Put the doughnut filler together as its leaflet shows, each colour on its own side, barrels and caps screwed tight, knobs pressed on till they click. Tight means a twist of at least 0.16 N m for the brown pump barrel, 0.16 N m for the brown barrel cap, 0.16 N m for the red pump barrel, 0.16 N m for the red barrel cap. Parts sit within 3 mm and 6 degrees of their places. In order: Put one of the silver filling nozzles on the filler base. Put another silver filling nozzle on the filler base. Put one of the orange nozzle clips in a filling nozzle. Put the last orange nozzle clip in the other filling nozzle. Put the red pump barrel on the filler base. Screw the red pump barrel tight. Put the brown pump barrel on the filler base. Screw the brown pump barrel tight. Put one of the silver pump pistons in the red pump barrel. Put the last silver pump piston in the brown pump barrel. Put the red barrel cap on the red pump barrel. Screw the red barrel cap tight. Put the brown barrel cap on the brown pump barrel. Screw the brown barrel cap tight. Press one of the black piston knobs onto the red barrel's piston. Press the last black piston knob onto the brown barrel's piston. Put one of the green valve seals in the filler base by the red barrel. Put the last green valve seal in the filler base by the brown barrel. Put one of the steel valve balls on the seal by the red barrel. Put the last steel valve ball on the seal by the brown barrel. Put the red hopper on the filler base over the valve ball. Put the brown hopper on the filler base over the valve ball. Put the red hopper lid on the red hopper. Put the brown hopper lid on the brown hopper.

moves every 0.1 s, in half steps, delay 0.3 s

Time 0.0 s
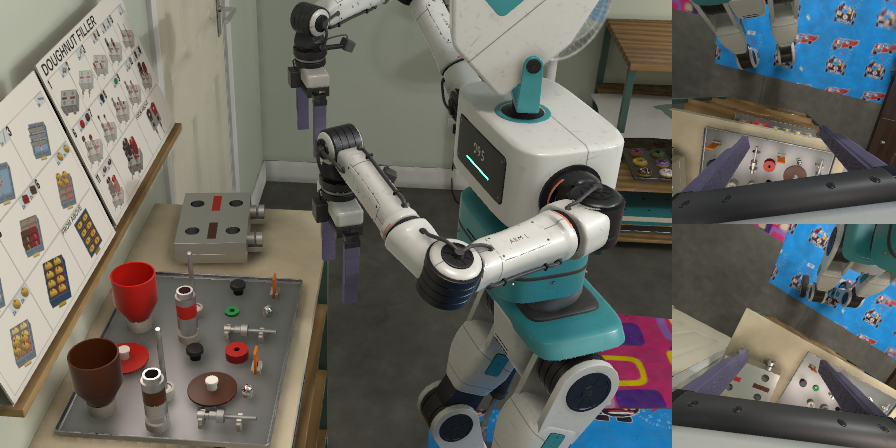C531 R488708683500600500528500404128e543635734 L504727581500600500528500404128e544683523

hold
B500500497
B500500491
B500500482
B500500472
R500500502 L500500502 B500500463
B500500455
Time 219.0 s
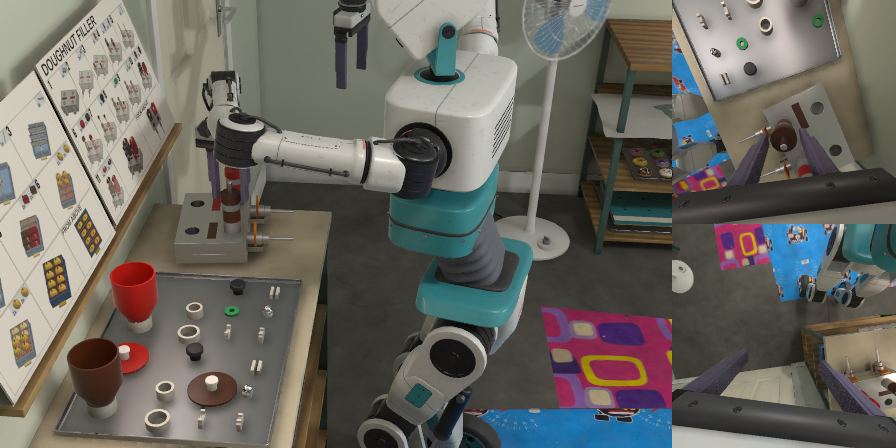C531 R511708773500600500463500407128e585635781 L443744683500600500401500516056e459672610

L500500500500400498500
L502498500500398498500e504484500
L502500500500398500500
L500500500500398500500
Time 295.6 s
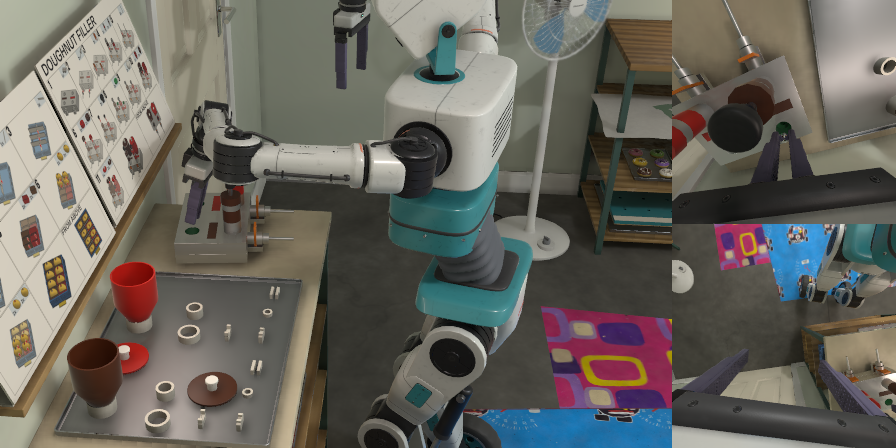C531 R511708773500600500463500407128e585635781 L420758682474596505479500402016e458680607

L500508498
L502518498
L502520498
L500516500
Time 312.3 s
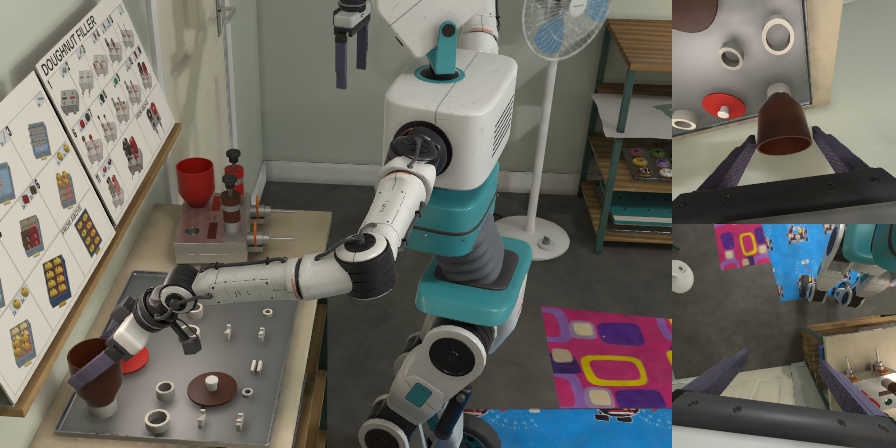C531 R511708773500600500463500407128e585635781 L394752552431571515478500402086e514688534

L500500500500500500490
L500500500500500500490
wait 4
L500474502
L503452510
L516456546
L530472583e518508496
L533480601e506506499
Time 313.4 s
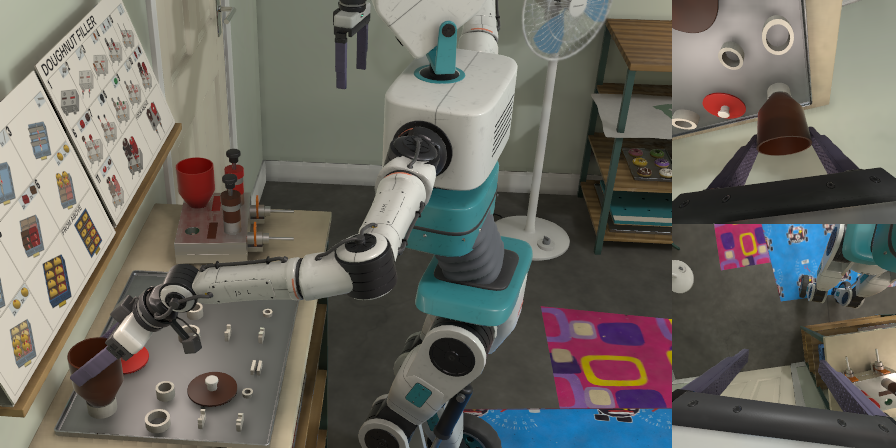C531 R511708773500600500463500407128e585635781 L394748552431571515478500402086e515688534

L530482609e494500501
L526482615e477494506
L519484616e463492511
L515484616
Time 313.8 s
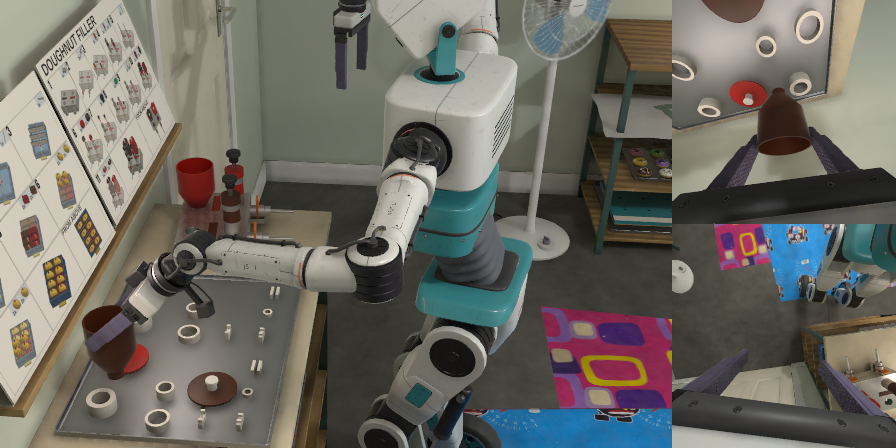C531 R511708773500600500463500407128e585635781 L400742571431571515478499402086e516688534

L515482616
L515482616
L516482614
L516482614
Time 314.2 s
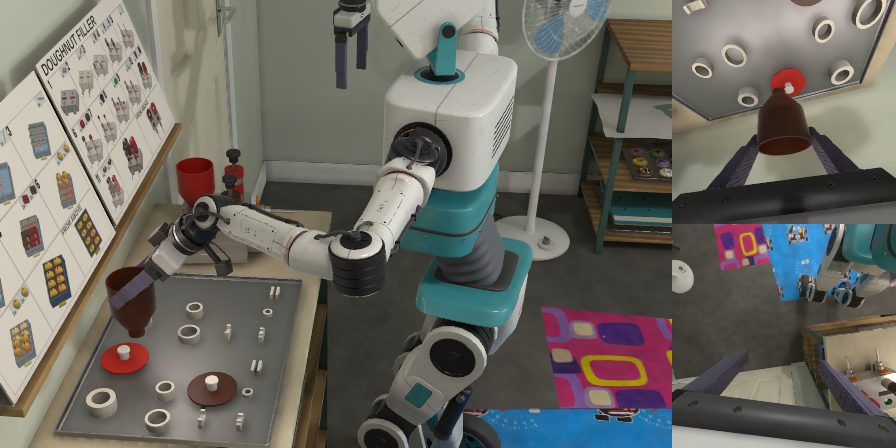C531 R511708773500600500463500407128e585635781 L404739593431571515478499402086e509687536

L515482616e416474561
L515484616e417468569
L516484614e420470581
L518490614e426476588
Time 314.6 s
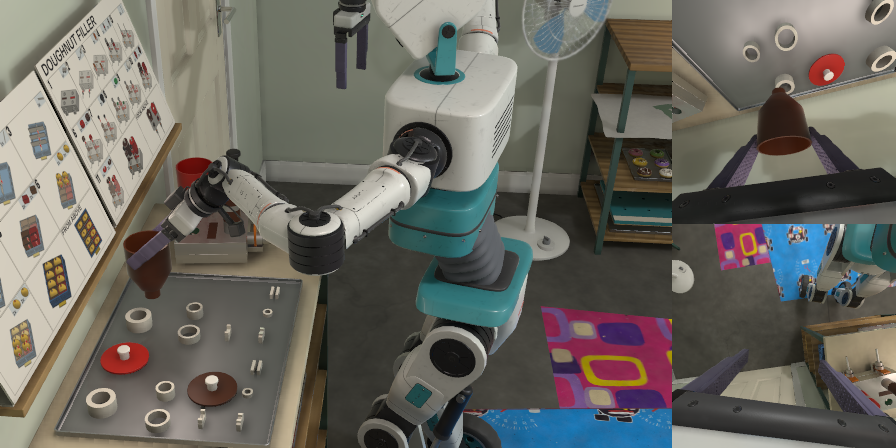C531 R511708773500600500463500407128e585635781 L407735619431571515478500402086e492682544

L517498616e431482596
L519504616e438488607
L520510614e448492608
L520516610e458500607
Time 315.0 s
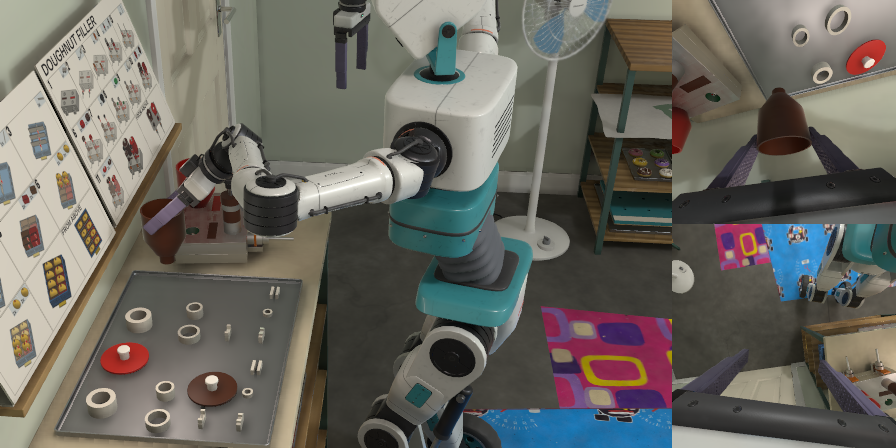C531 R511708773500600500463500407128e585635781 L411732645431571515479500402086e474676562

L519518602e469506600
L515514578e483502579
L510508549
L506502523
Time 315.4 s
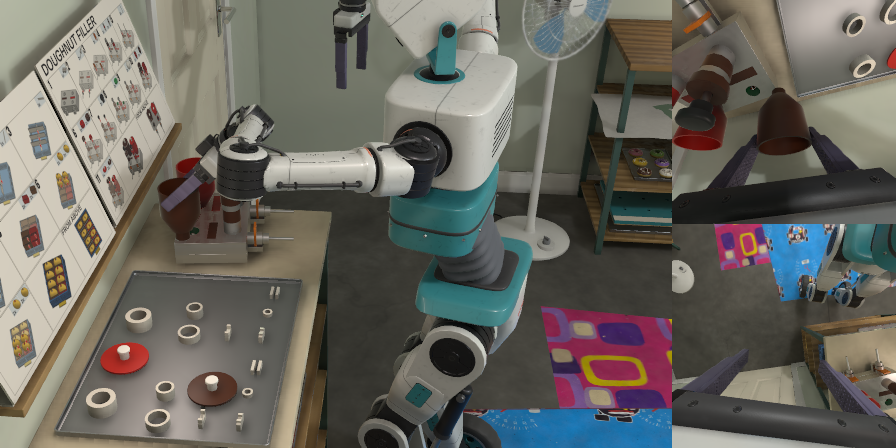C531 R511708773500600500463500407128e585635781 L416735673431571515478500402086e460674592

hold
L500500500
hold
hold
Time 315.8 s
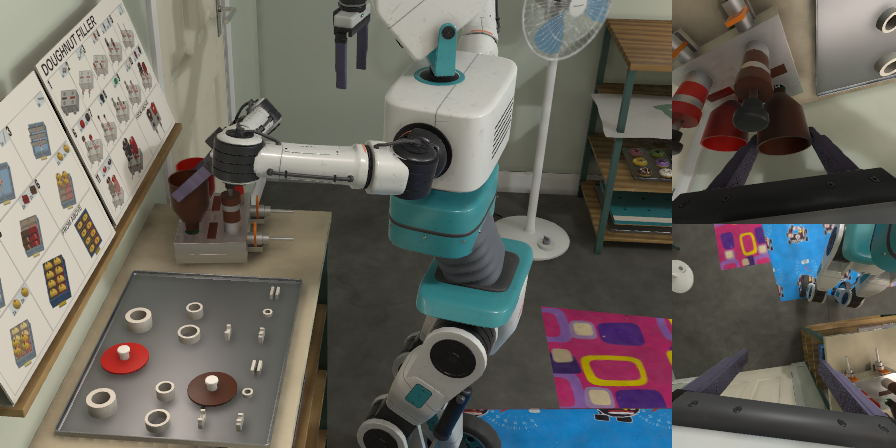C531 R511708773500600500463500407128e585636781 L417736683431571515478500402086e459674599

L500504498
L498510498
L498512498
L498510500
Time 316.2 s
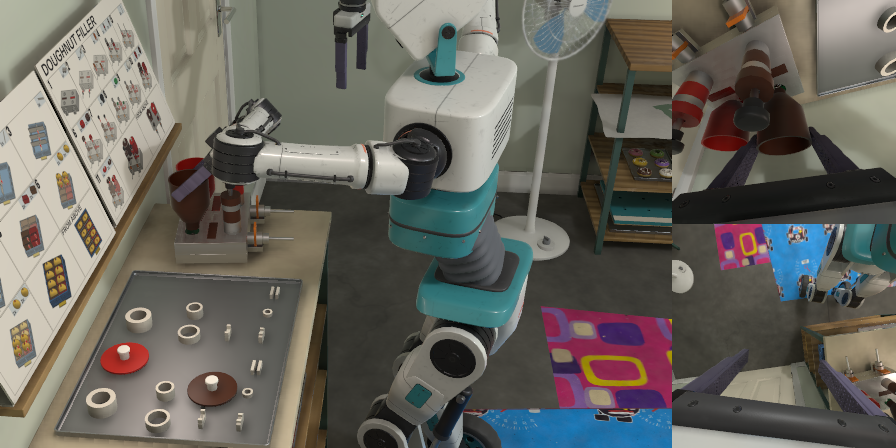C531 R511708773500600500463500407128e585636781 L417737683431571515478500402086e459675599

L500510500
L500510500
L500510500
L500510500
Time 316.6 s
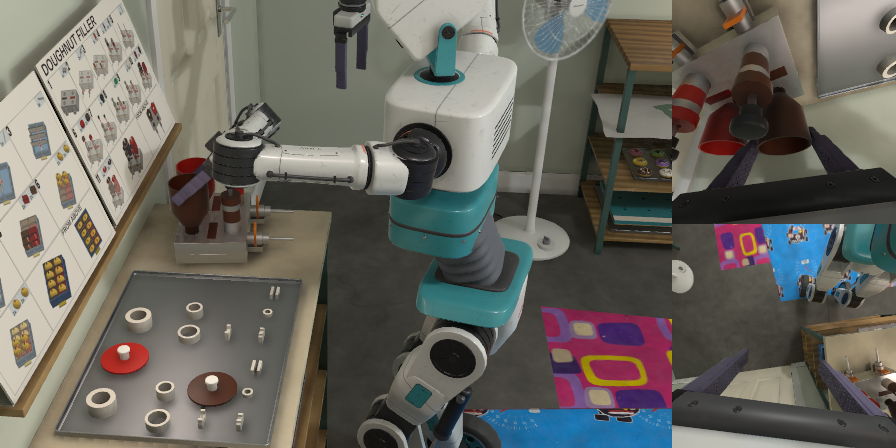C531 R511708773500600500463500407128e585636781 L417739683431571515478500402086e459676599

L500512500
L500512500
L500510500
L500510500
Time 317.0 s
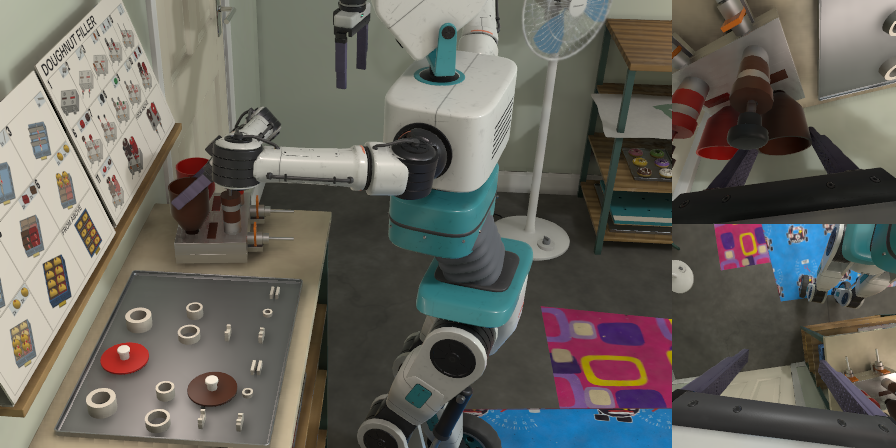C531 R511708773500600500463500407128e585636781 L417742683431571515478500402086e459678599

L502510500
L502510500
L500506500
L500504500
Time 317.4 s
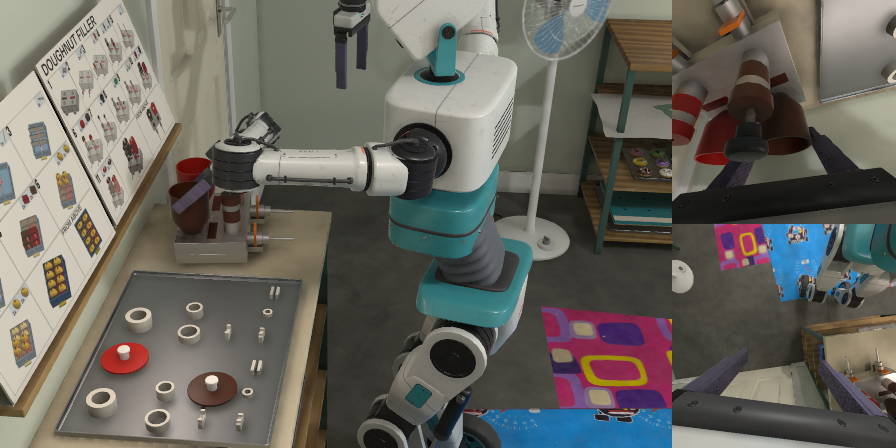C531 R511708773500600500463500407128e585636781 L417744683431571515478500402086e458679599

hold
L500500500
hold
hold
hold
hold
hold
L500500500500500500516
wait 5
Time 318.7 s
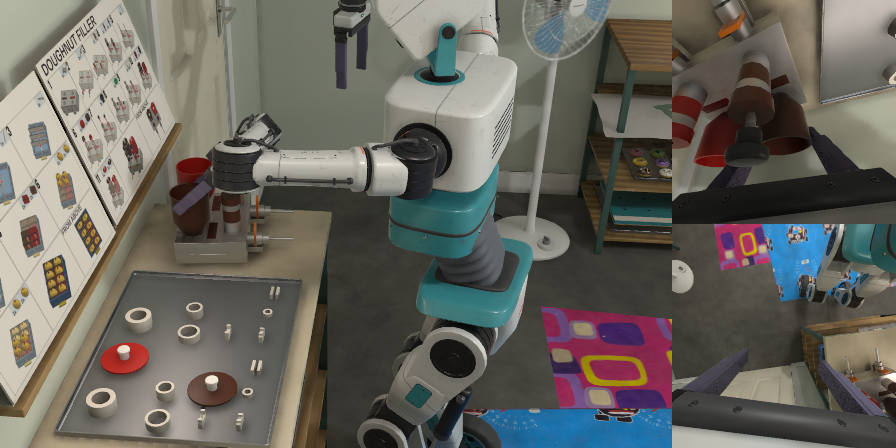C531 R511708773500600500463500407128e585636781 L417745683431571516478500402086e458679599

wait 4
L516478495
L533456491500500500460
L534444477500498500460
L526444460500496498460
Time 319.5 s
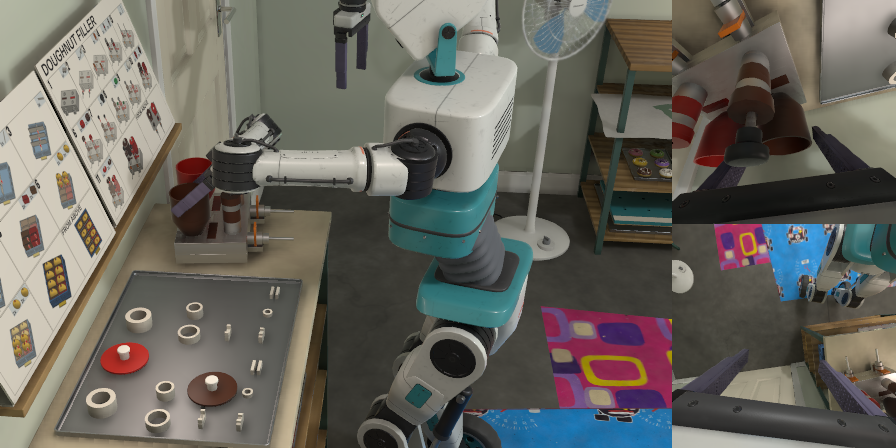C531 R511708773500600500463500407128e585636781 L418744682431571515478500402102e459679599

L502450432501496492460e520470434
L481462406499494490463
L472478395499492488500
L470498393499492488500
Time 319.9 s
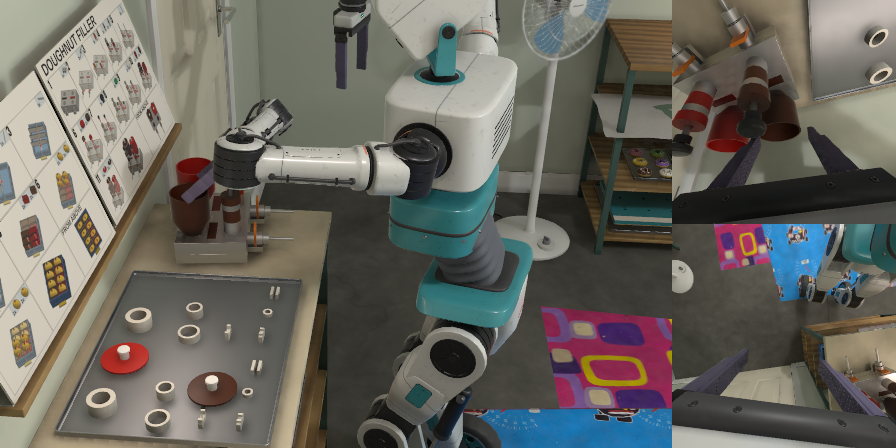C531 R511708773500600500463500407128e585636781 L424732676432571515479501402064e461672589

L469522397499492490500e542514415
L471542399497492490500
L471552403497492490500
L473560405499492490500
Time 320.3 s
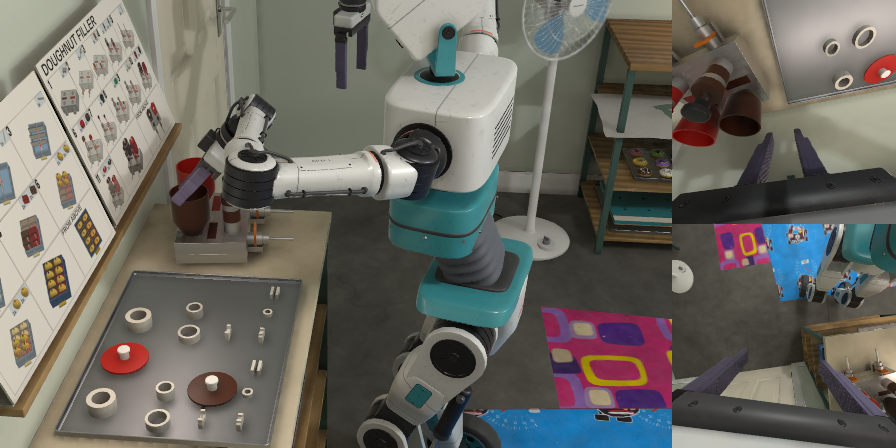C531 R511708773500600500463500407128e585636781 L419728655437576512484502401038e468673573

L475562405499492490500
L474560407499492490500
L474560407499492490500
L475560405499492490500e531512473
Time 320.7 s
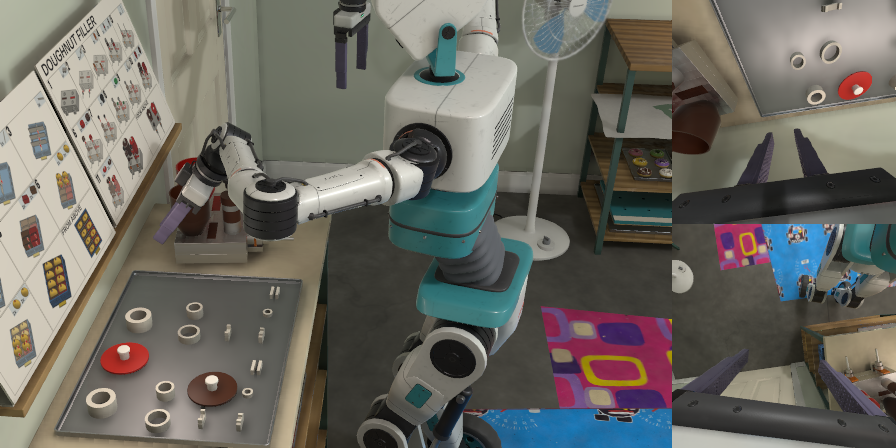C531 R511708773500600500463500407128e585636781 L412741631443582507491502400038e479680555

L473558405497492490500e524506480
L473554405499492490500e520506484
L475548405499492492500
L476542407497492492500
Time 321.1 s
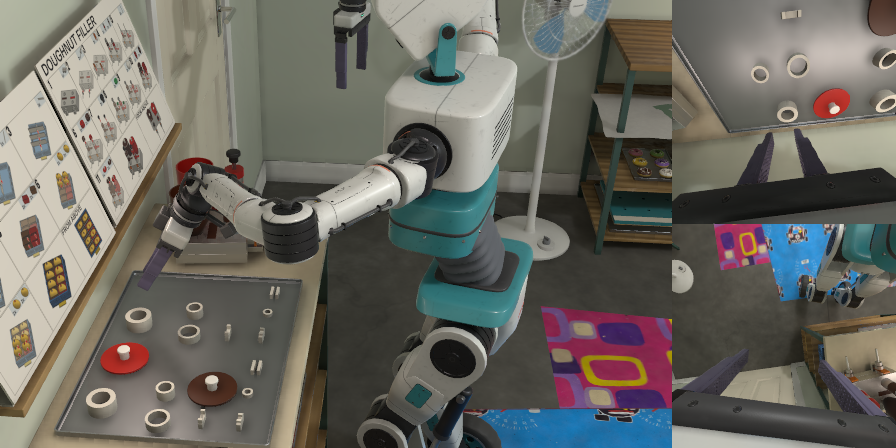C531 R511708773500600500463500407128e585636781 L406755609450587503497502400038e486683549

L481532426497494494500
L484520450498496496500
L492508475
L499500494500498500500
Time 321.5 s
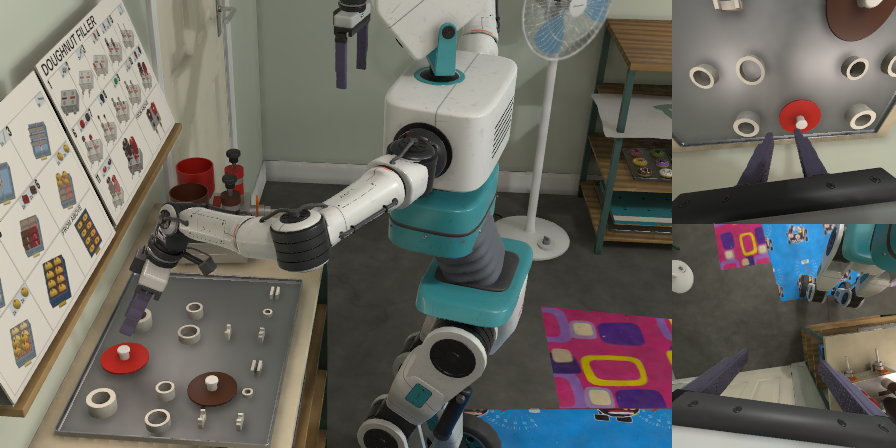C531 R511708773500600500463500407128e585636781 L401764591456590500502501400038e488685547

hold
L500500500
L500504500
L500516500
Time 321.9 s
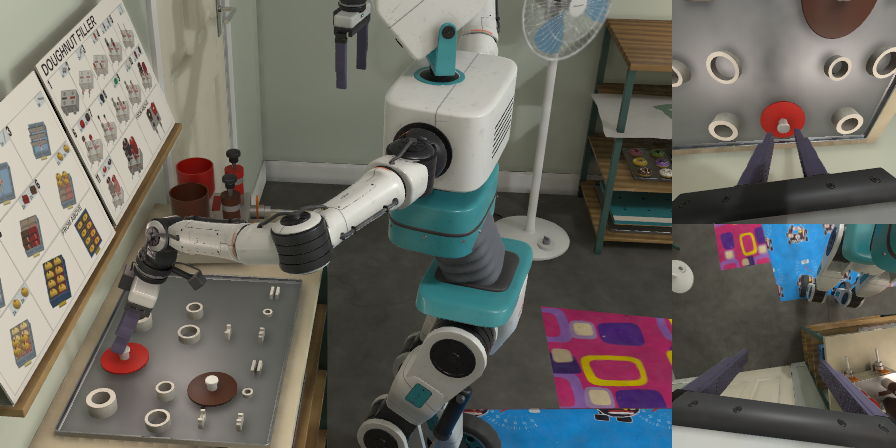C531 R511708773500600500463500407128e585636781 L399767584457590499504500400038e489685547

L500526500
L500528500
L500524500
L500514500
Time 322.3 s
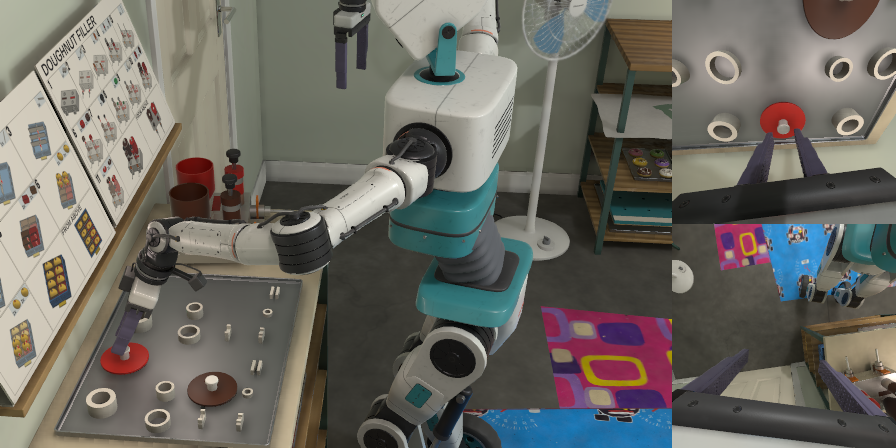C531 R511708773500600500463500407128e585635781 L399768584457590498504500400038e489686547

hold
hold
L500498500500500500462
hold
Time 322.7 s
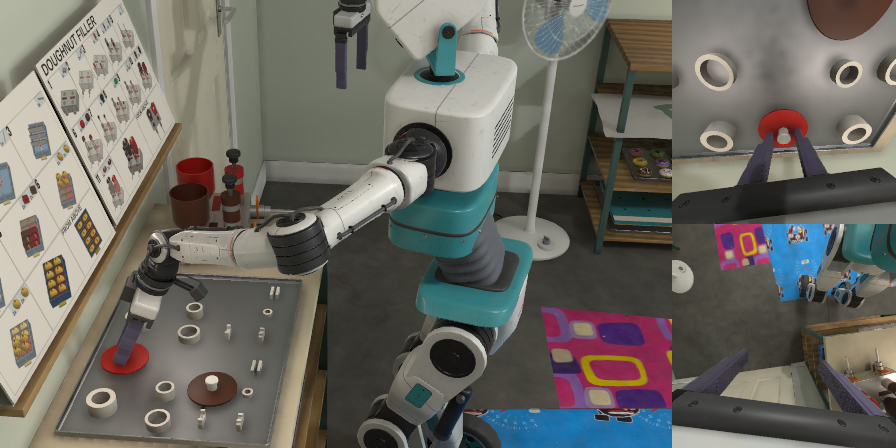C531 R511708773500600500463500407128e585635781 L399773584457590498504500400038e487687548

L500500500
hold
hold
hold
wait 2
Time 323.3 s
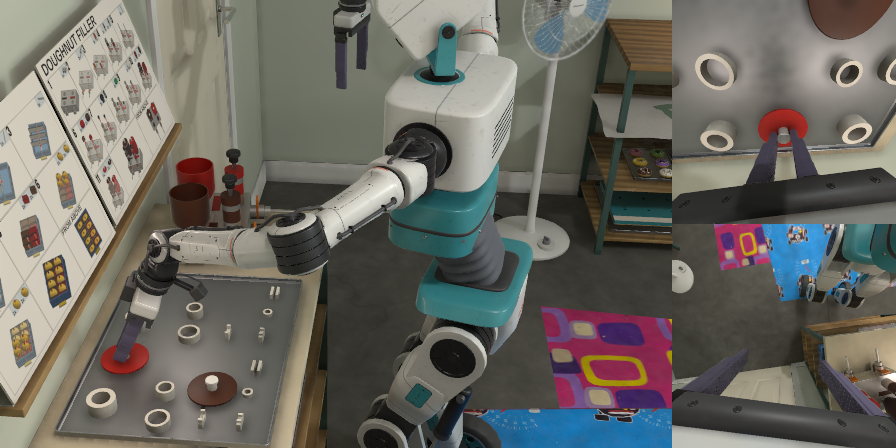C531 R511708773500600500463500407128e585635781 L399773584457590498504500400022e488687548

L511482509
L526462522
L548456547
L566460564
L569458575
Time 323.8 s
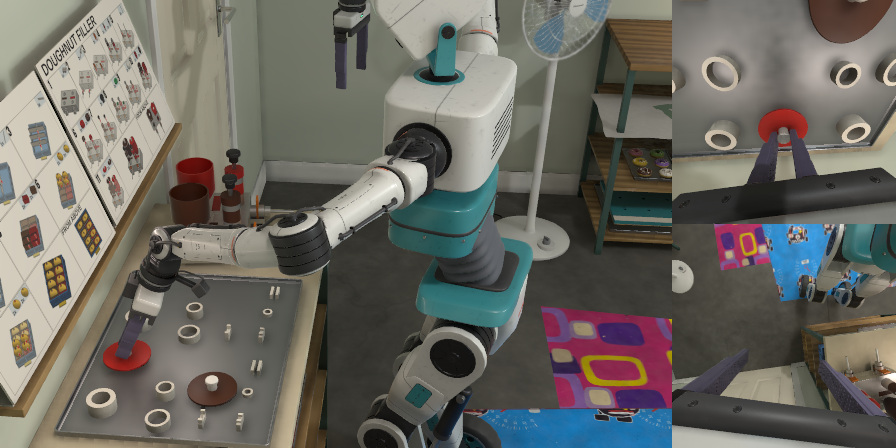C531 R511708773500600500463500407128e585636781 L401771586457590498504500400022e488686547

L565456580
Re498500500 L554450587e474482520
L542446590
L528442593
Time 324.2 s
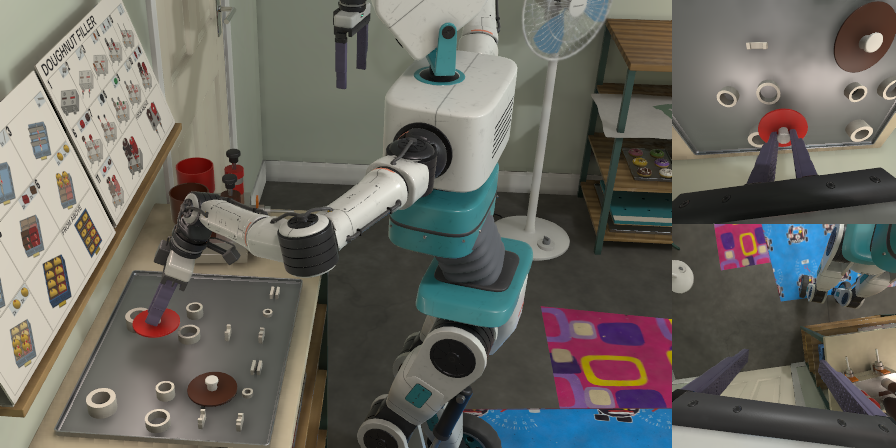C531 R511708773500600500463500407128e585635781 L415761600457590498505500400022e491685545

L519440594
L515438596
L515438596e445462571
L515438594e451458576
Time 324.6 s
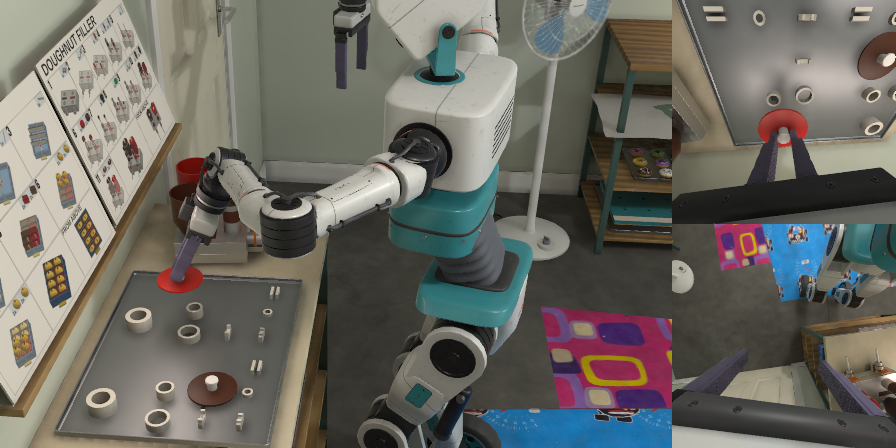C531 R511708773500600500463500407128e585635781 L423748620457590498505500400022e483681551

L515438594e457462578
L515438594e462462583
L513438594e470460586
L513438594e478458586
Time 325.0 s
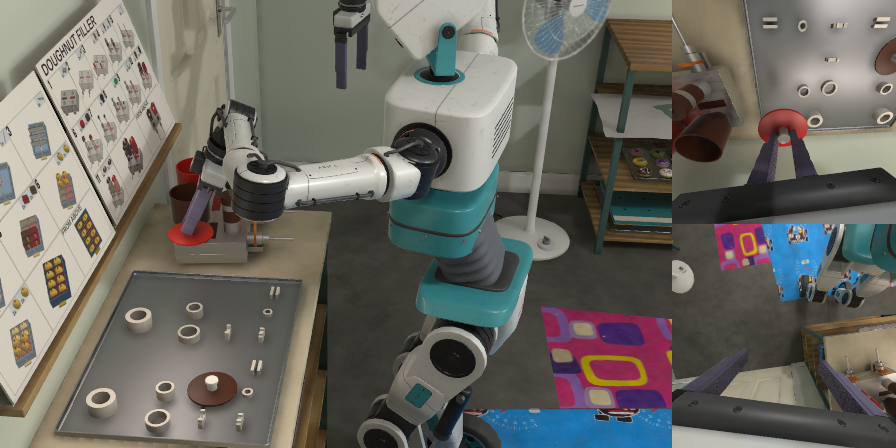C531 R511708773500600500463500407128e585635781 L426734641457590498505500400022e471673567

L513438594
L511444599
L505458603
L490482606
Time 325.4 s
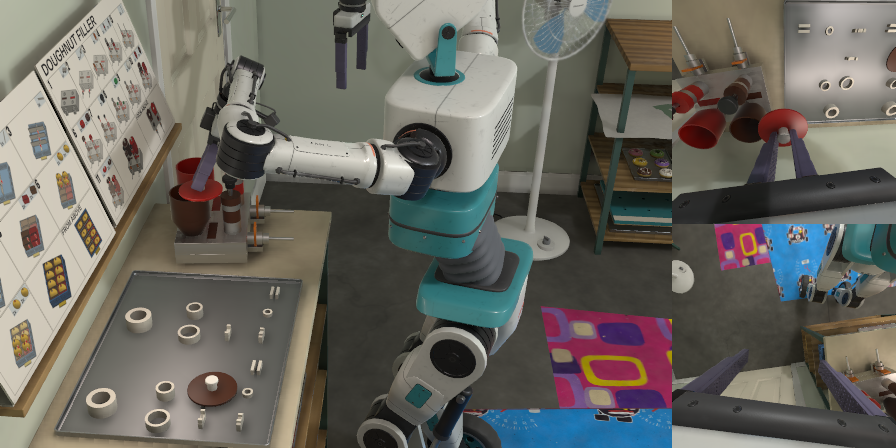C531 R511708773500600500463500407128e585636781 L429720663458591498505500400022e464664586

L478508604
L467532599e505514595
L459550593e508524589
L458556586
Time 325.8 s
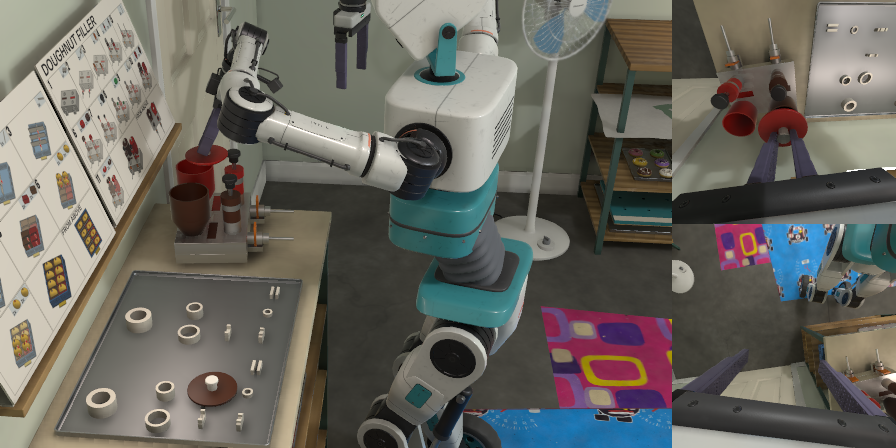C531 R511708773500600500463500407128e585636781 L429714686458591497505499400022e462659610

L461554577
L469542557
L479526536
L488512517
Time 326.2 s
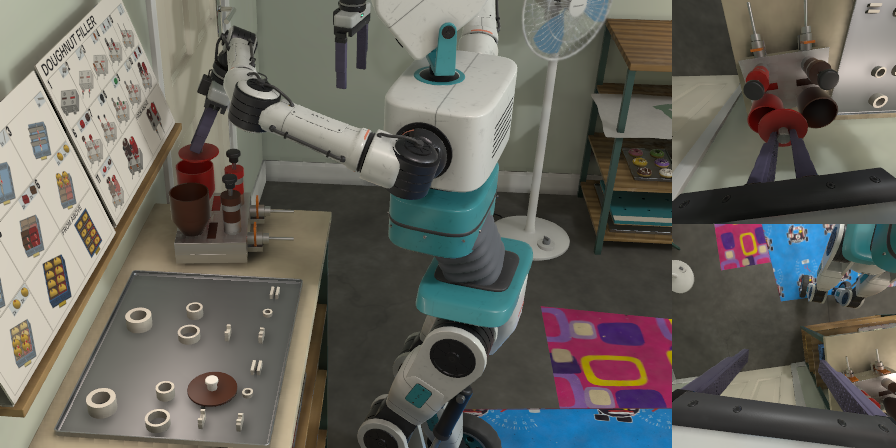C531 R511708773500600500463500407128e585635781 L420725708459591498505500400022e465667636

L494504503
hold
hold
hold
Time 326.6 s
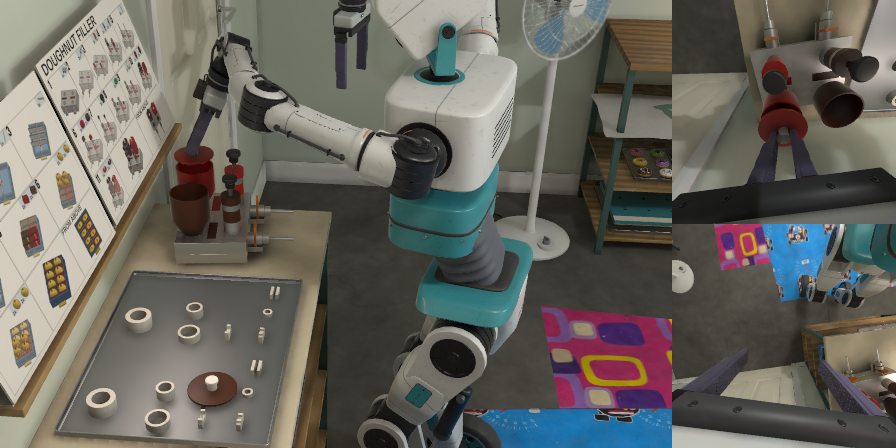C531 R511708773500600500463500407128e585635781 L417729713458591498504500400022e467670642

hold
L500502500
L500508500
L500510500
L500510500
L500512500
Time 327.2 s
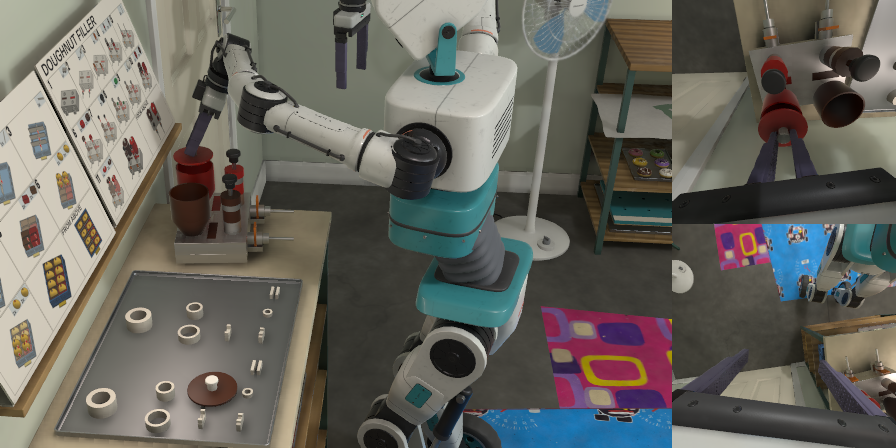C531 R511708773500600500463500407128e585635781 L417729713457590498504500400022e467670642

L500512500
L500510502
L500510502
L502510500
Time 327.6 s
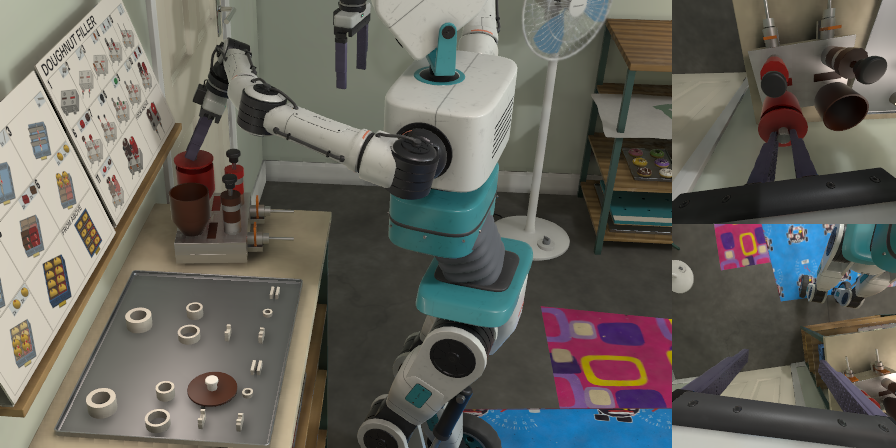C531 R511708773500600500463500407128e585636781 L417732713457590498504500400022e466672642

L502510500
L500512500
L500512500
hold
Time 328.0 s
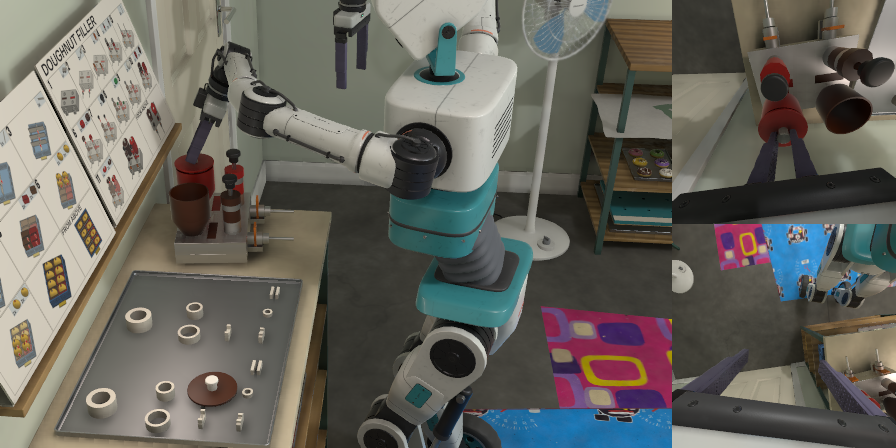C531 R511708773500600500463500407128e585636781 L417734713457590498504500400022e466672642

hold
L500504500500500500516
L500502500
hold
L500500500
hold
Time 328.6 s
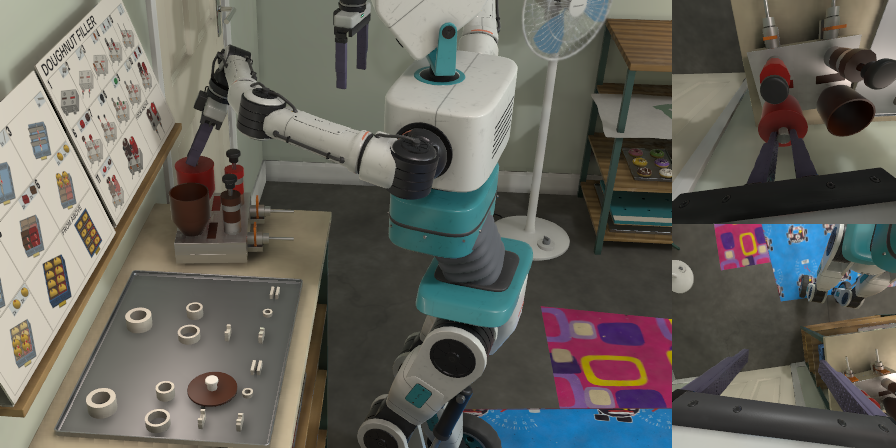C531 R511708773500600500463500407128e585635781 L417736713457590498504500400022e466673642

hold
hold
hold
hold
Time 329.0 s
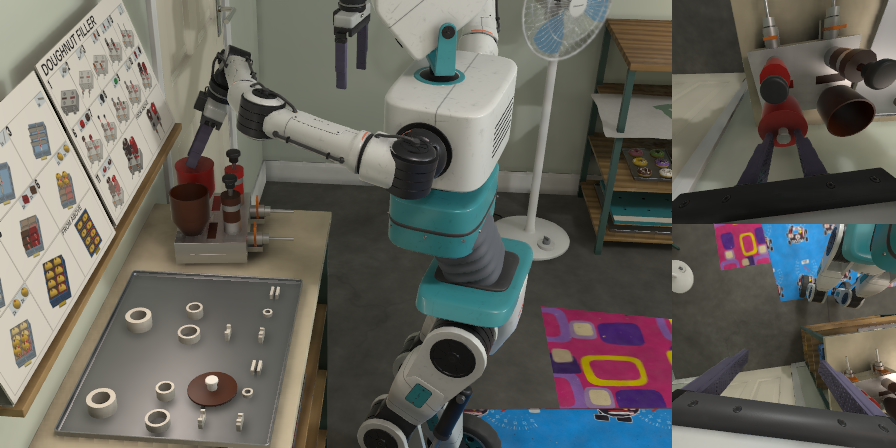C531 R511708773500600500463500407128e585636781 L417736713457590498504500400038e466673642

L501474494
L504450482e498466480
L513452445
L521464408500500502500
L524470392
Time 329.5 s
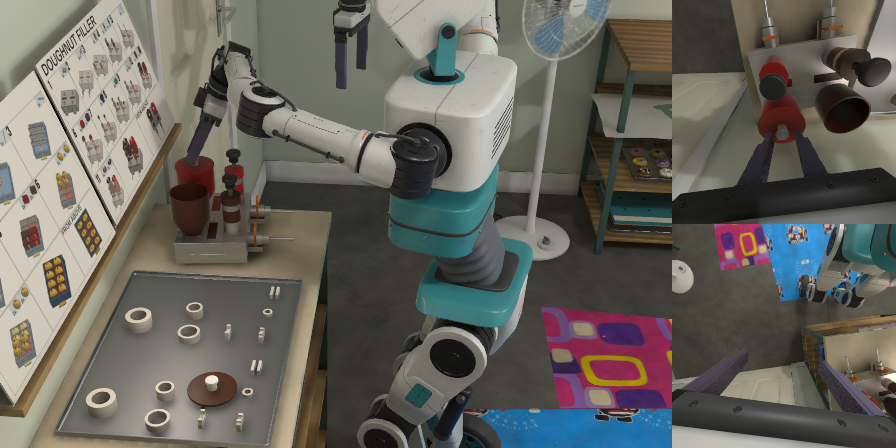C531 R511708773500600500463500407128e585636781 L417732712457590499504501400038e466672641

L526474388e486476386
L526484388498500500500e496482389
L525496386e502494390
L523510386498498500500
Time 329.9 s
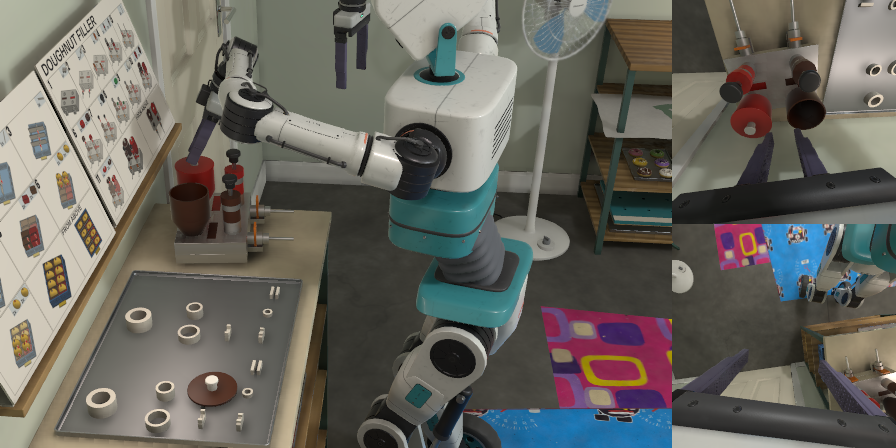C531 R511708773500600500463500407128e585636781 L422723692455590499504501400038e461665622

L520522387
L518534389498498500500
L518542391
L516544391498500500500e540528397
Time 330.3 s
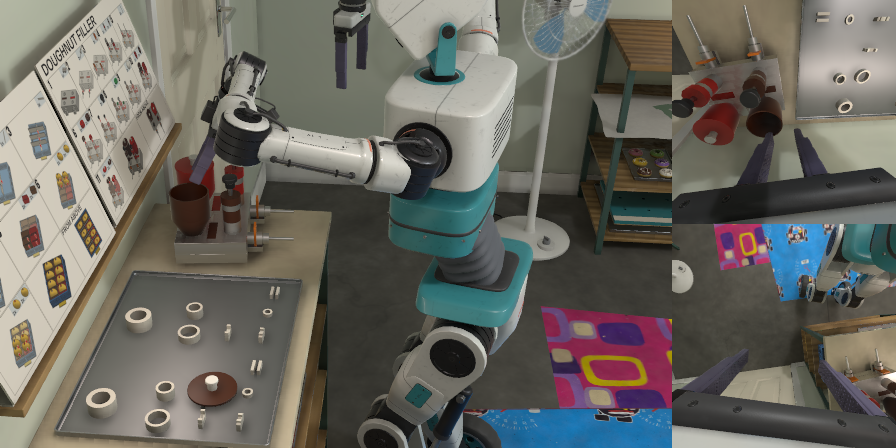C531 R511708773500600500463500407128e585635781 L427723667454589499504501400038e462663596

L516544393e549528400
L518542393498500502500
L518544393
L516544393
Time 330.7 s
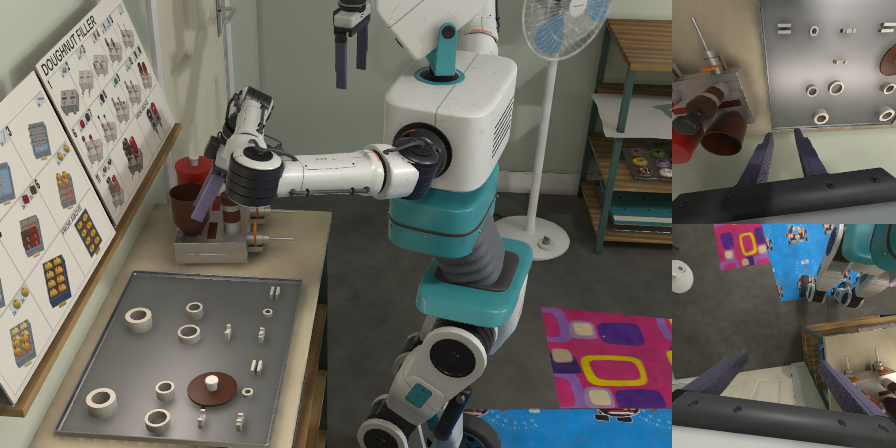C531 R511708773500600500463500407128e585636781 L431733640453588499504501400038e472671566

L516544393500498500500
L516542395
L518542393498500502500
L518542393
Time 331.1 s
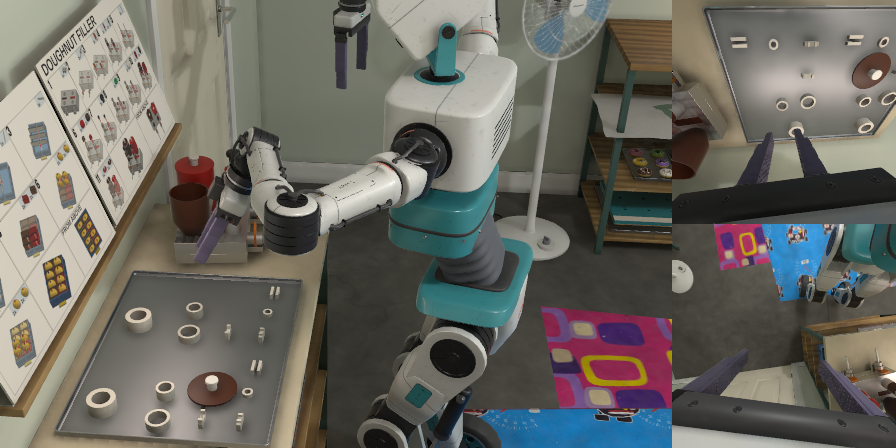C531 R511708773500600500463500407128e585636781 L435742619453588499504501400038e485679550

L516542393e620532461
L516542395500500502500
L516542395
L518542393
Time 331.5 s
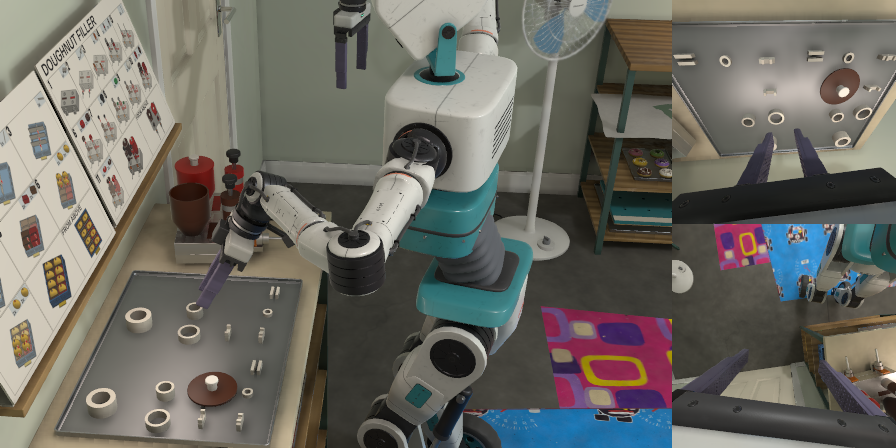C531 R511708773500600500463500407128e585636781 L439751595452588498504500400038e510687535

L515540401500498502500
L511538427e558504501
L508534455
L502520478
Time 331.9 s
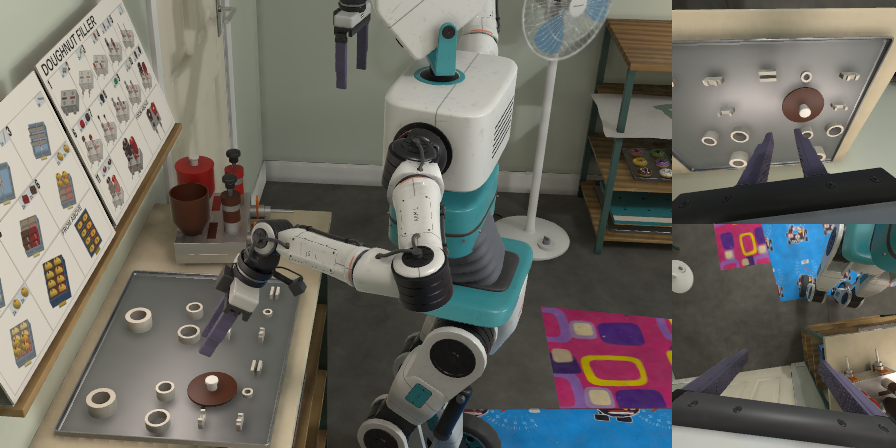C531 R511708773500600500463500407128e585636781 L443761572451587499504501400038e535691531

L501508494498500500500
hold
hold
L500512500
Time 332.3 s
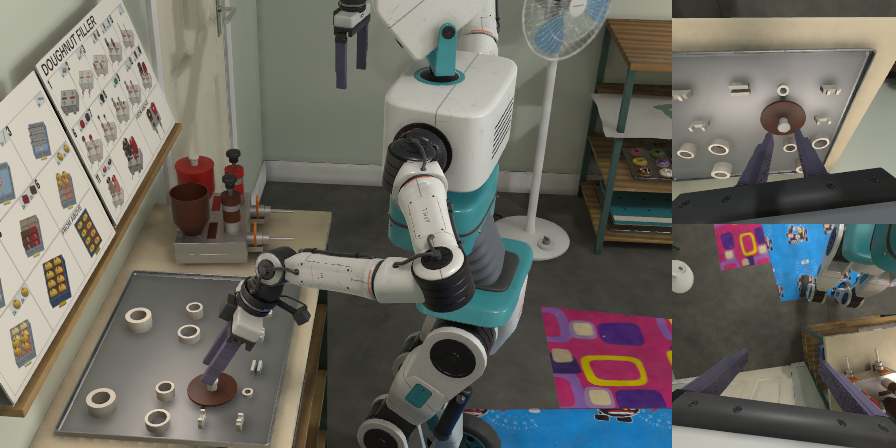C531 R511708773500600500463500407128e585636781 L444767563450587498504501400038e543691532

L500526500
L500528498
L500522500
L500512500
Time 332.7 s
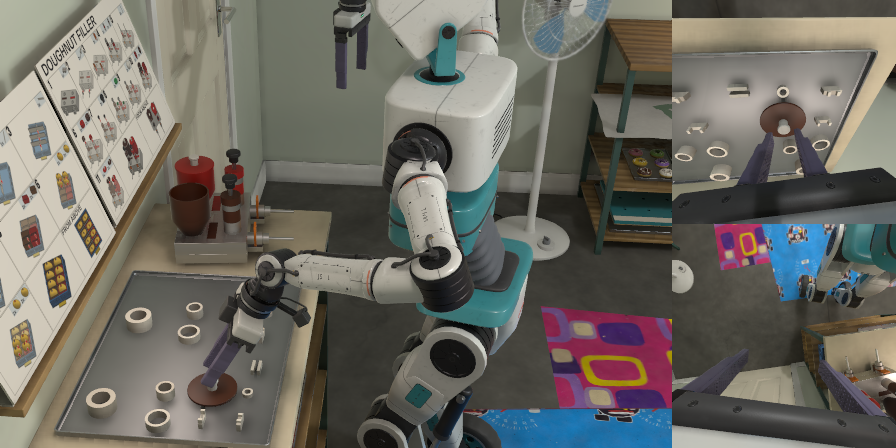C531 R511708773500600500463500407128e585636781 L444769563450587498504500400038e543691532

hold
hold
L500500500500500500462
hold
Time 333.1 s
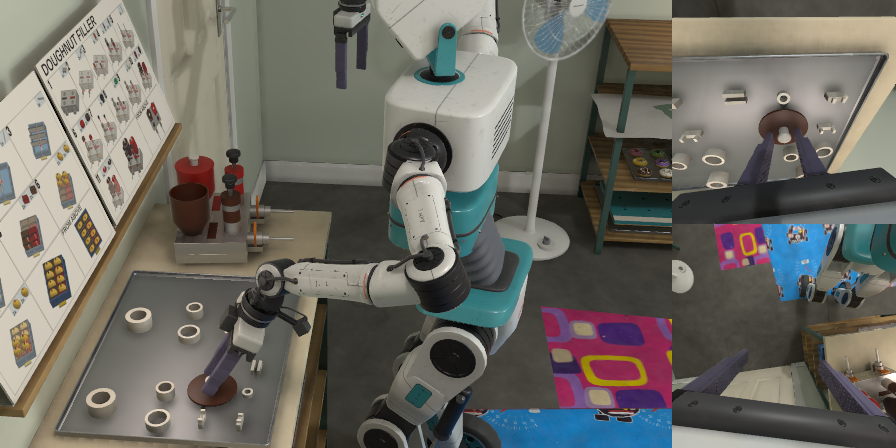C531 R511708773500600500463500407128e585636781 L444773563450587498504500400038e541691532

hold
hold
hold
hold
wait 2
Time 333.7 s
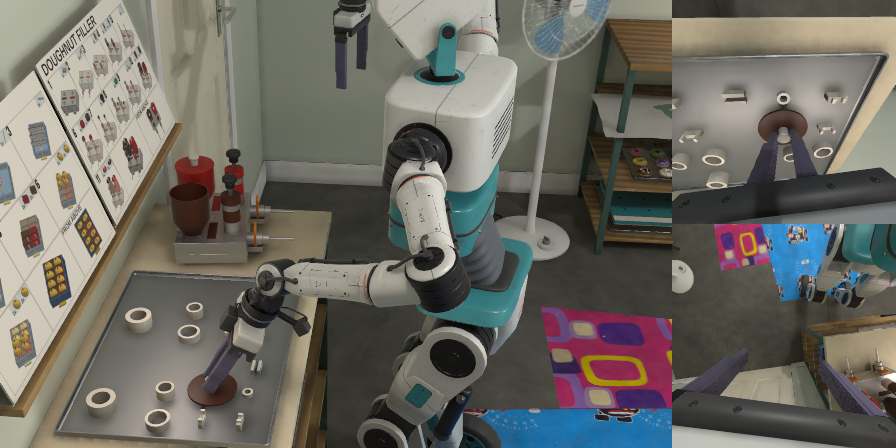C531 R511708773500600500463500407128e585636781 L444773563450587498504500400022e541691532

L499478508
L496456522e500504500
L491452553e472504499
L484454583e440500498
L481456599e413494502
L481458601e403490507
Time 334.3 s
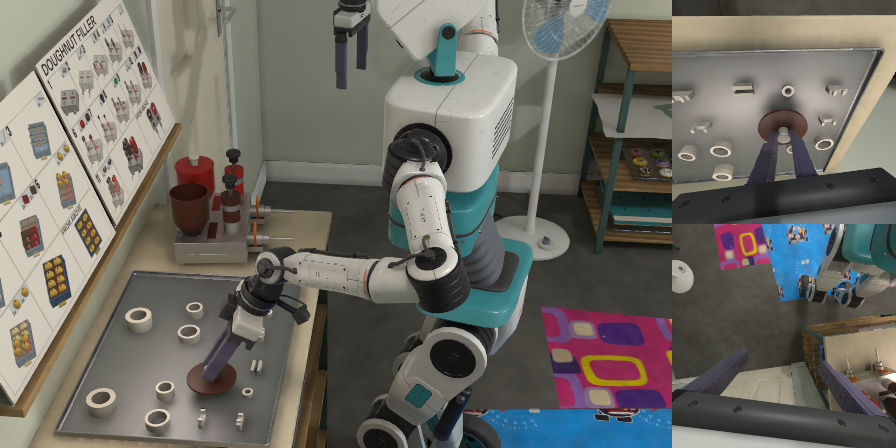C531 R511708773500600500463500407128e585636781 L443767567450587498504500400022e541691532

L481456601e394484516
L481456601
L481456601
L483456601
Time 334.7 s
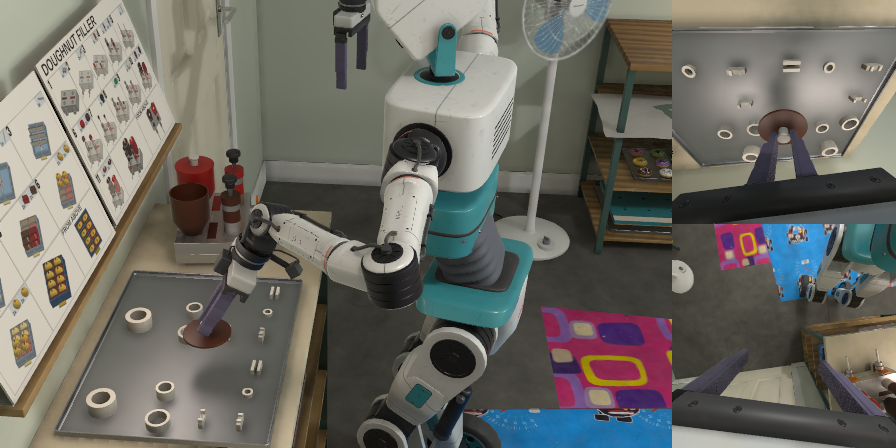C531 R511708773500600500463500407128e585636781 L439757588450587498504500400022e524690532

L483456601
L481456599e401456571
L481456599
L483454599
